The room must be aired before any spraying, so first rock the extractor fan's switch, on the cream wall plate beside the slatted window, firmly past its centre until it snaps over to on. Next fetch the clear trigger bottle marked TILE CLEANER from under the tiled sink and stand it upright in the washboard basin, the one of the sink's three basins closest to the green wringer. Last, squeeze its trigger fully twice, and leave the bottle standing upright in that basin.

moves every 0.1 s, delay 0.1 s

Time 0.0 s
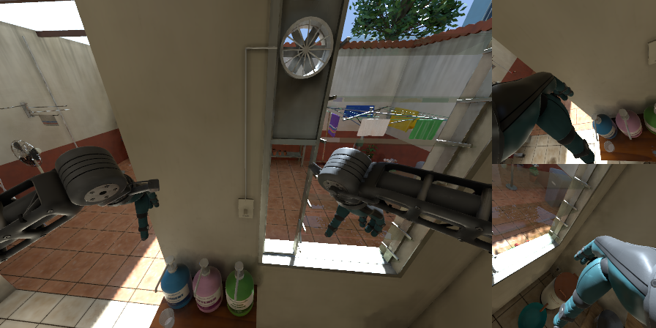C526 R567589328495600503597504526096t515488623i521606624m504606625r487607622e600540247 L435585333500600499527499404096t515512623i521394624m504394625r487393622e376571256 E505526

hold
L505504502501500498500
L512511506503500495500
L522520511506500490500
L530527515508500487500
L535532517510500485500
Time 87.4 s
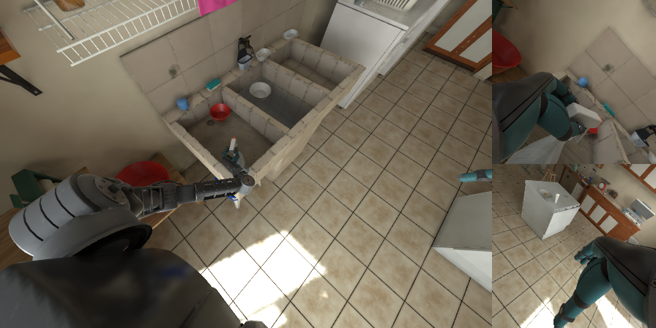C566 R618575270498600506591504458096t515488623i521606624m504606625r487607622e592526186 L482695356515521597599496486018t516472624i524438626m505440625r490457556e426646280 E545566

hold
hold
hold
L500500501500500502500
L500502501501500504500
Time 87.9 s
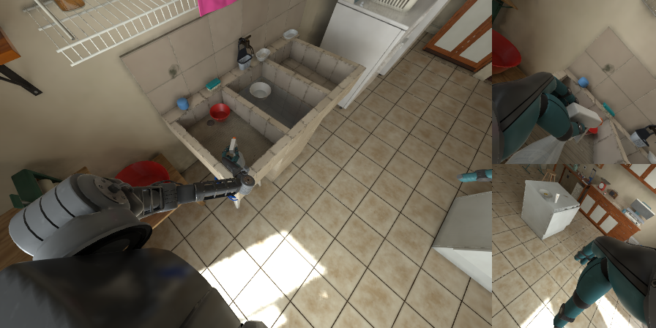C566 R618575270498600506591504458096t515488623i521606624m504606625r487607622e592526186 L482695356515521597599496486018t516472624i524438626m505440625r490457556e427646280 E545566

L501504500502500506500i496521491m500515493
L501504500502500506500
L501505500502500505500
L500505501
L500505500
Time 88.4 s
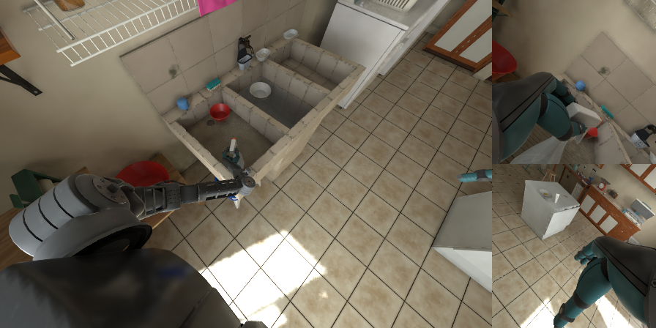C566 R618575270498600506591504458096t515488623i521606624m504606625r487607622e592526186 L482697356513519597599506486018t518472624i522438626m506441625r490457556e431646281 E545566

L500505500t507461482m500513493
L500505500
L500499500
Lt505462483m498514493
hold
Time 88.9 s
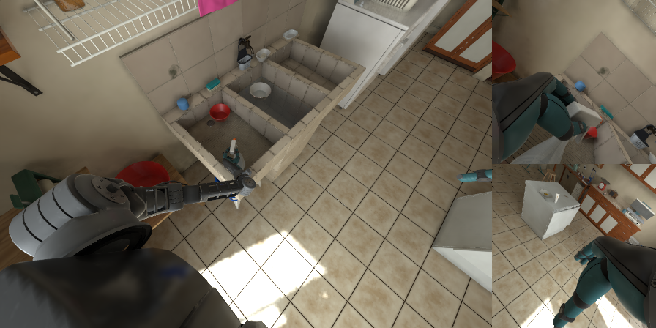C566 R618575270498600506591504458096t515488623i521606624m504606625r487607622e592526186 L482698356513519597599506486017t518472624i522438626m507441625r490457556e431646280 E545566

hold
Lt505462483m501513494
hold
Lt503472490i499516494m500509496
Lt501492498i500505499m499503499
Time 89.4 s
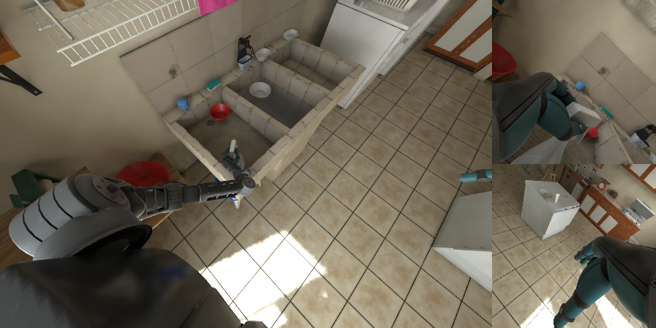C566 R618575270498600506591504458096t515488623i521606624m504606625r487607622e592526186 L482698356513519597599506486018t518472624i522438626m506441625r490457556e431646280 E545566

Lt500501500i500499500m499499500
Lt500503500i499497500m499497500
Lt500504500i499495500m499494500
Lt499515499i500483499m500481499r500502504
Lt499525499i501474499m501474500r500503506
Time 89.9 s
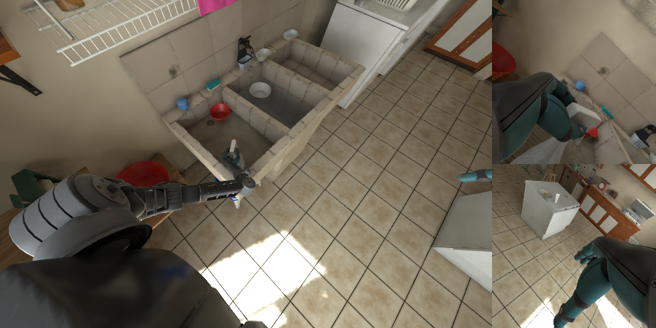C566 R618575270498600506591504458096t515488623i521606624m504606625r487607622e592526186 L482698356513519597599505486028t517477625i521433626m504435625r490457556e431646280 E545566

Lt499527500i502472500m501470501r500503507
Lt499519500m501478500r500501505
Lt499511499i501490500m501488499r500500504
Lt499505499m501496499
hold
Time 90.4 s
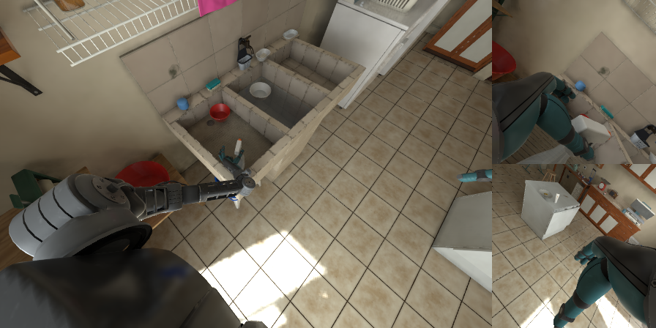C566 R618575270498600506591504458096t515488623i521606624m504606625r487607622e592526186 L482698356513519597599505486093t515509624i523401626m505401625r490460565e431646280 E545566

Lt499500500
Lt499498500
hold
Lt500498500
Lt500498501
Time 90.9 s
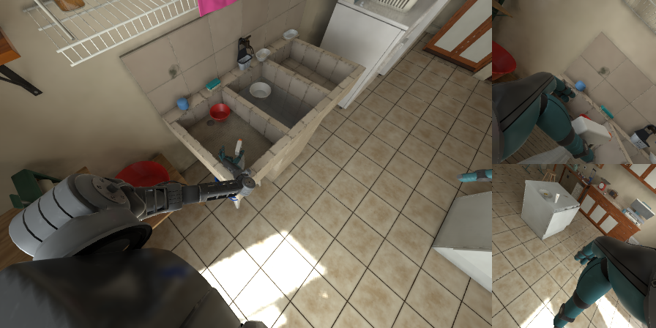C566 R618575270498600506591504458096t515488623i521606624m504606625r487607622e592526186 L482698356513519597599505486094t514509624i523399626m506400625r490460566e431646280 E545566

L500501500t500498501
Lt500497501
hold
hold
Lt500499500
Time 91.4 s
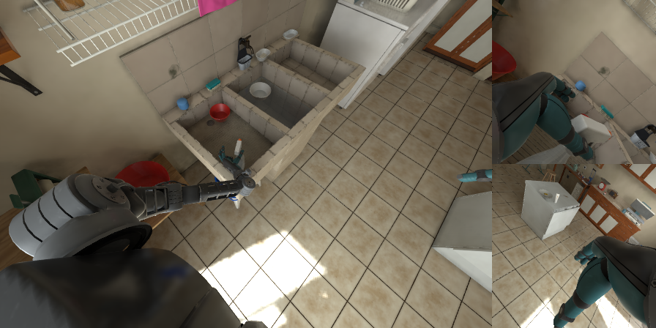C566 R618575270498600506591504458096t515488623i521606624m504606625r487607622e592526186 L482698356513519597599505486092t515506625i523399626m506400625r490460566e431646280 E545566

hold
hold
hold
hold
Lt500501500
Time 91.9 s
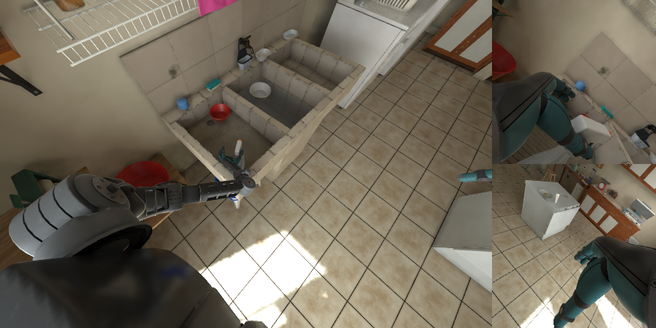C566 R618575270498600506591504458096t515488623i521606624m504606625r487607622e592526186 L482698356513519597599505486091t515506624i523399626m506400625r490460566e431646280 E545566

hold
hold
hold
Lt501499500
hold
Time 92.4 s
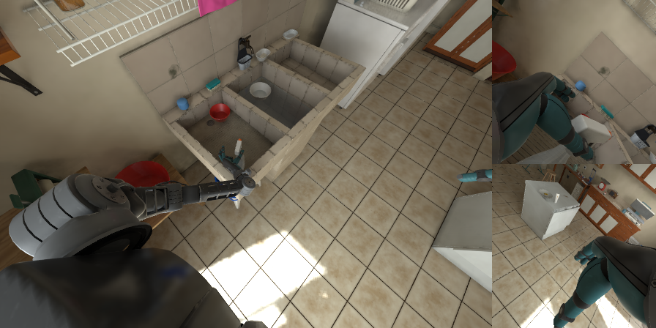C566 R618575270498600506591504458096t515488623i521606624m504606625r487607622e592526186 L482698356513519597599505486093t515507624i523399626m506400625r490460566e431646280 E545566

hold
hold
hold
hold
hold
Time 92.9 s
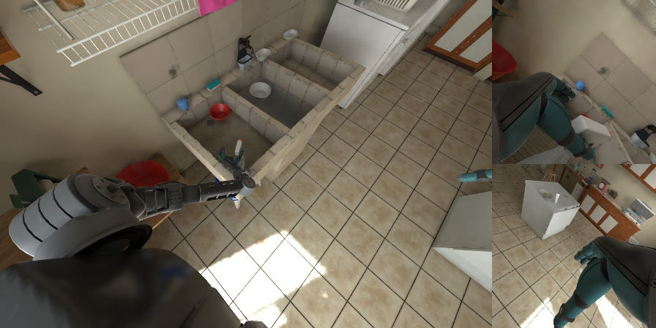C566 R618575270498600506591504458096t515488623i521606624m504606625r487607622e592526186 L482698356513519597599505486092t515507624i523399626m506400625r490460566e431646280 E545566

hold
hold
Lt499500500
hold
hold
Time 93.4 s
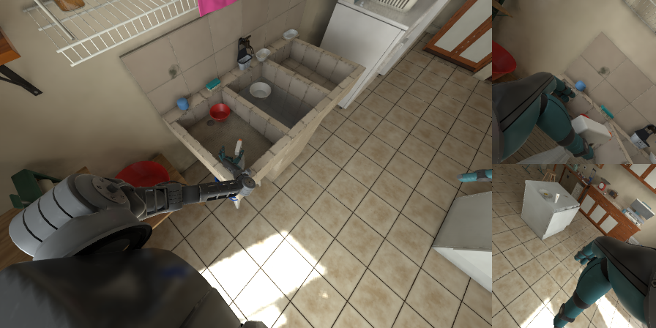C566 R618575270498600506591504458096t515488623i521606624m504606625r487607622e592526186 L482698356513519597599505486092t515507624i523399626m506400625r490460566e431646280 E545566

hold
hold
hold
hold
hold
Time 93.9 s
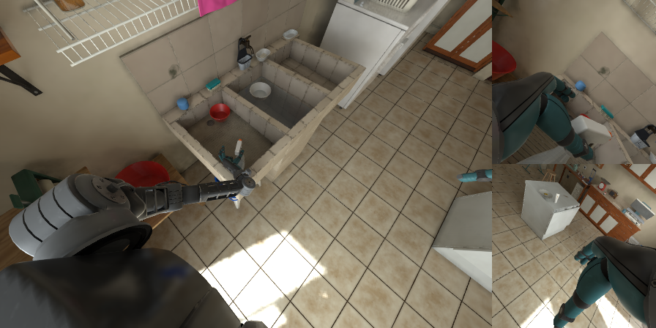C566 R618575270498600506591504458096t515488623i521606624m504606625r487607622e592526186 L482698356513519597599505486092t515507624i523399626m506400625r490460566e431646280 E545566

hold
hold
hold
Lt500499501
hold
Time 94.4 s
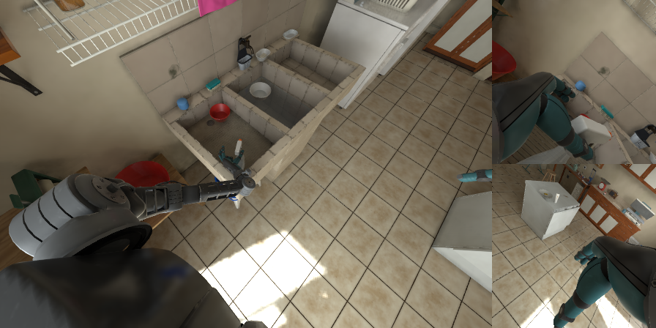C566 R618575270498600506591504458096t515488623i521606624m504606625r487607622e592526186 L482698356513519597599505486092t515507624i523399626m506400625r490460566e431646280 E545566

hold
hold
hold
Lt501499500
hold
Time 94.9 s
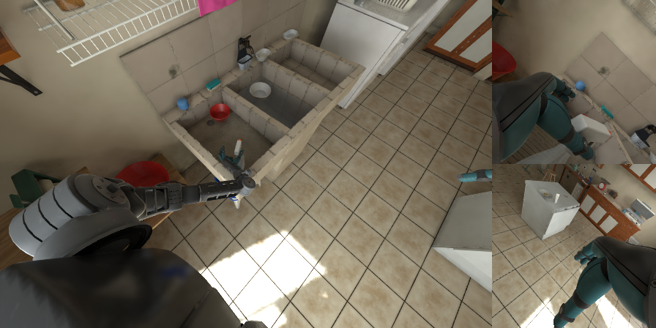C566 R618575270498600506591504458096t515488623i521606624m504606625r487607622e592526186 L482698356513519597599505486092t515507625i523399626m506400625r490460566e431646280 E545566

hold
Lt500501500
hold
hold
hold
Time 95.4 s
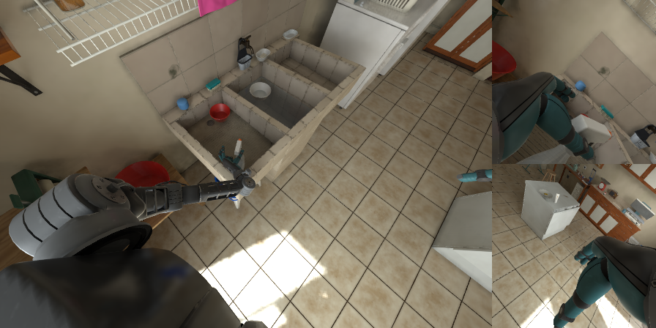C566 R618575270498600506591504458096t515488623i521606624m504606625r487607622e592526186 L482698356513519597599505486093t515507624i523399626m506400625r490460566e431646280 E545566

hold
hold
hold
hold
hold
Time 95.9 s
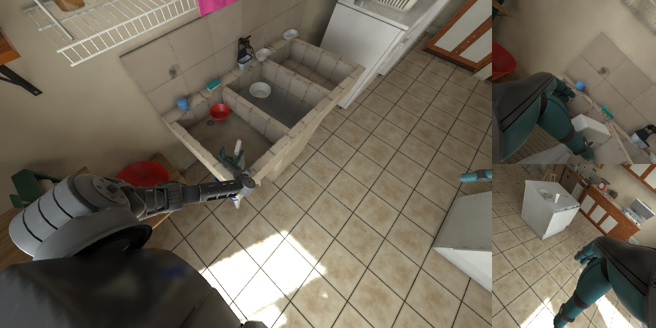C566 R618575270498600506591504458096t515488623i521606624m504606625r487607622e592526186 L482698356513519597599505486092t515507625i523399626m506400625r490460566e431646280 E545566

Lt499499499
hold
hold
hold
hold
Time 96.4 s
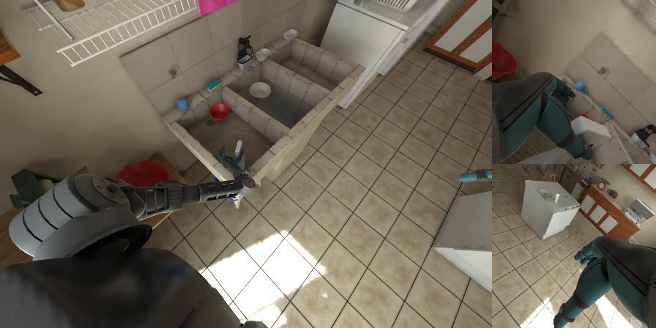C566 R618575270498600506591504458096t515488623i521606624m504606625r487607622e592526186 L482698356513519597599505486092t514506624i523399626m506400625r490460566e431646280 E545566

hold
Lt500500501
Lt501500501
hold
hold
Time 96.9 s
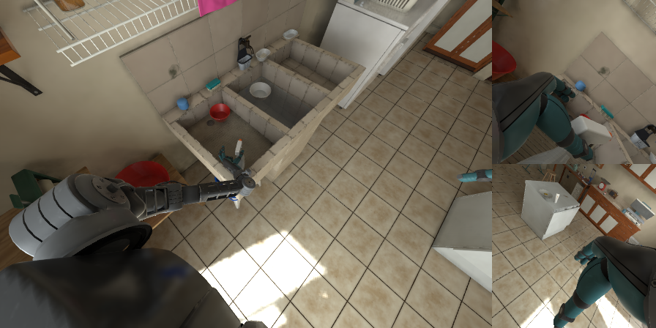C566 R618575270498600506591504458096t515488623i521606624m504606625r487607622e592526186 L482698356513519597599505486093t515507624i523399626m506400625r490460566e431646280 E545566

hold
Lt500499500
hold
hold
hold
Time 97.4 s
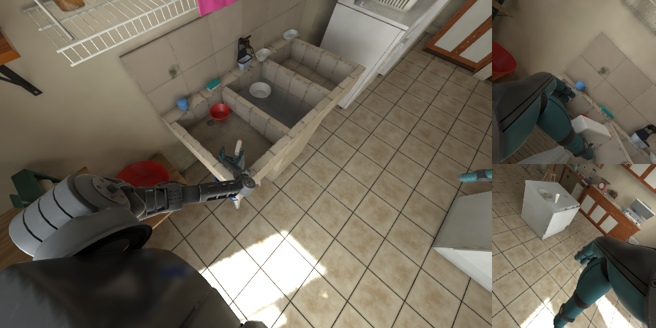C566 R618575270498600506591504458096t515488623i521606624m504606625r487607622e592526186 L482698356513519597599505486092t515506624i523399626m506400625r490460566e431646280 E545566

hold
hold
L502500500
L512500501499502501500
L522500502499505501500
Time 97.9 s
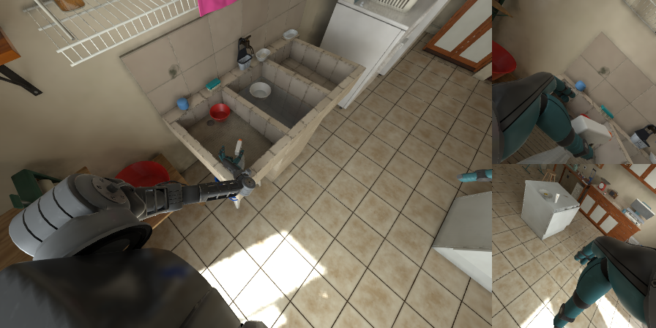C566 R618575270498600506591504458096t515488623i521606624m504606625r487607622e592526186 L482698356513519597599506486092t515506624i523399626m506400625r490460566e432646280 E545566

L518501502499511501500
L506503501498516502500
L495504501498519503500
L495503502498520503500
L497502502498520502500e464489514
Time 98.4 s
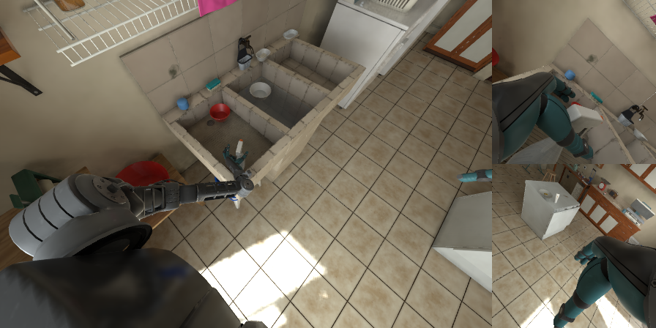C566 R618575270498600506591504458096t515488623i521606624m504606625r487607622e592526186 L488699357531522592594508467092t515506624i523399626m506400625r490460566e427645282 E545566

L496502502497520502500
L495503502497520502500
L496503502498520503500
L497503503498520503500
L497503503498519502500
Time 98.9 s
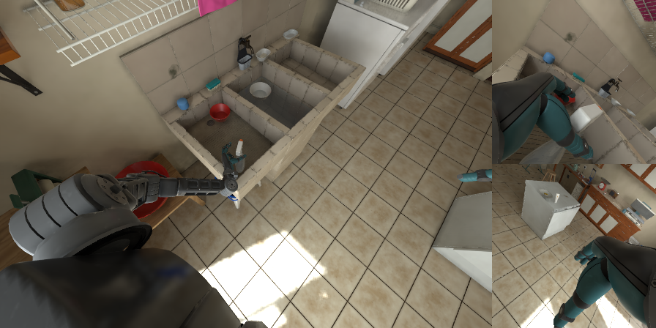C566 R618575270498600506591504458096t515488623i521606624m504606625r487607622e592526186 L487701357559528576577509437092t515506624i523399626m506400625r490460566e410639288 E545566

L497503503498519502500
L498503503497520502500
L499502505497520503500
L499502506498520503500e488480520
L501503505498519502500e492481519
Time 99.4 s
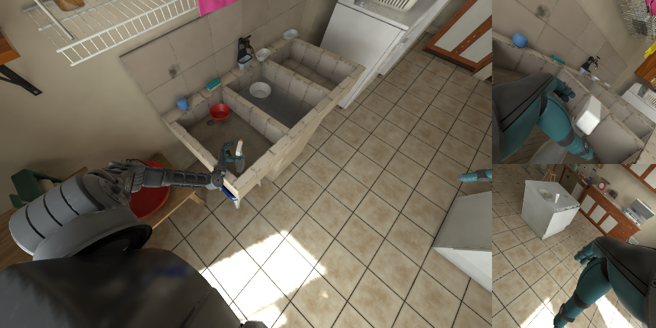C566 R618575270498600506591504458096t515488623i521606624m504606625r487607622e592526186 L487702358581534548548508413092t515506624i523399626m506400625r490460566e398628298 E545566

L501503506498519502500
L501503506497519503500
L501503506498520503500
L501503506498520503500
L502503506498520502500
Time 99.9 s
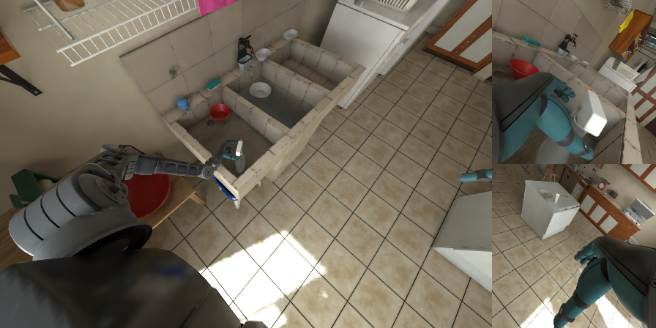C566 R618575270498600506591504458096t515488623i521606624m504606625r487607622e592526186 L488704359591538517516506401092t515506624i523399626m506400625r490460566e397620306 E545566

L502503506497519502500
L501503506497518503500
L501502506498517503500
L502502505498515502500
L502502504498512501500
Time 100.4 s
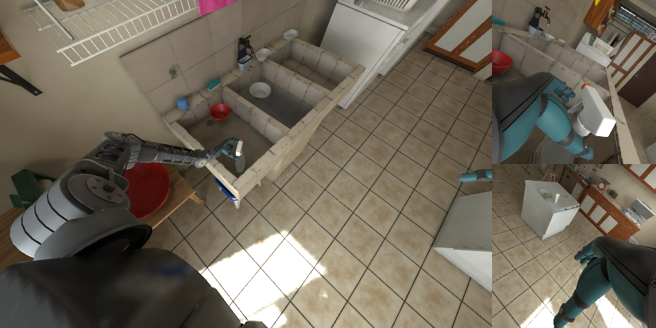C566 R618575270498600506591504458096t515488623i521606624m504606625r487607622e592526186 L489706361590542486484502401092t515506624i523399626m506400625r490460566e402616313 E545566

L502502502499509501500
hold
L500500500500502501500
hold
hold
